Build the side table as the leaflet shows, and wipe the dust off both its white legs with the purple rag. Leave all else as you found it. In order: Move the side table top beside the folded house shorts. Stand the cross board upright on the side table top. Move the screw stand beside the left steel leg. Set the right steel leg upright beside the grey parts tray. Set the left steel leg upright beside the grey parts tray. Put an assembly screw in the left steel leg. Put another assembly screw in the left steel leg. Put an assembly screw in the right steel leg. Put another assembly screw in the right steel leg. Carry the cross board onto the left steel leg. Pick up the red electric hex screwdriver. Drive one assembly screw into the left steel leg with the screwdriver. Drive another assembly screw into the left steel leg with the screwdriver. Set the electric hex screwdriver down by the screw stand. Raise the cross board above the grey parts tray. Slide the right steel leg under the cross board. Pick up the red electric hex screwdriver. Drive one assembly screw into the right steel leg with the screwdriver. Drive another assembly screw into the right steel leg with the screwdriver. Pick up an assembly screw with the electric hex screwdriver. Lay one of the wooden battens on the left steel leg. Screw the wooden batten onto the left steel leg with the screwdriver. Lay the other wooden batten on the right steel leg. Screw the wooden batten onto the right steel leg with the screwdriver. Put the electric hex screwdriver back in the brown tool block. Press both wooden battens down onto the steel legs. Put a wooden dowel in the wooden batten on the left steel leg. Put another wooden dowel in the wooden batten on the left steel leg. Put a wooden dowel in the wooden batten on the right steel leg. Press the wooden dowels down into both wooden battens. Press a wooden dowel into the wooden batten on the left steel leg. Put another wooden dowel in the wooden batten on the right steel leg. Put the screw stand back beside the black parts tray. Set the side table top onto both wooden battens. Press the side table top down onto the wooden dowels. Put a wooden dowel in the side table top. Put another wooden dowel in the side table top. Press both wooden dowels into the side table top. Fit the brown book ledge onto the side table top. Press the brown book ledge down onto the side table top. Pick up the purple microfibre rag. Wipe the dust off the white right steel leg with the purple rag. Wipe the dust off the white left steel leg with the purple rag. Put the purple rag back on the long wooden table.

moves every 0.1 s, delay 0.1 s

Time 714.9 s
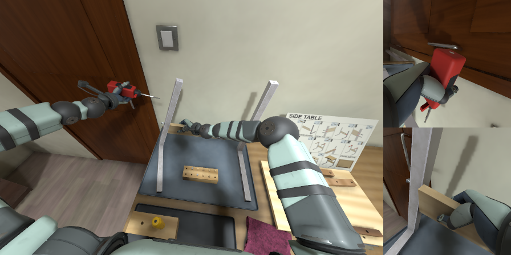C548 R482638370426567502493490599010t512524604i518546605m503547605r490548602e557566304 L430580384549472583525414456010t518474601i518449604m503454601r490447601e389546272 E506548

R500501495500506500500 L486525492500500504500
R500501494500506501500 L486525492500500503500
R500500494500506501500 L487525493500500503500
R500500495500506501500 L491525494
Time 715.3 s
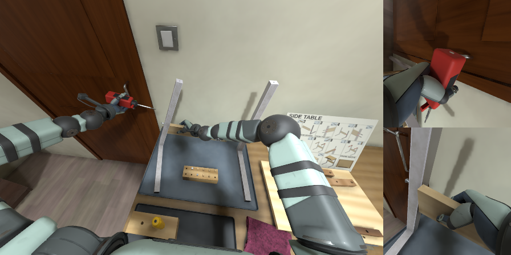C548 R483638369426567506499491600009t513524604i518546605m508547605r490549602e557564304 L423592381550474583529415456010t518474601i518449604m503454601r490447601e385553270 E506548

R499500495500506502500t509546469 L496526494500500502500
R500500495500506502500 L501525495
R500500495500506501500 L505522497t503464481i497532484m500502499
L506515498
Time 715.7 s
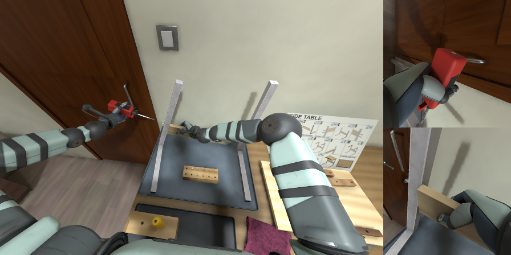C548 R483638368427568510506491599009t513524604i518546605m508547605r490549602e557563303 L422604379551475582531416456009t519474600i518449604m503455600r490447601e384558271 E506548

R500500498501503502500m497485492 L504507499
R500500498 L502502499
hold
Rm502487493
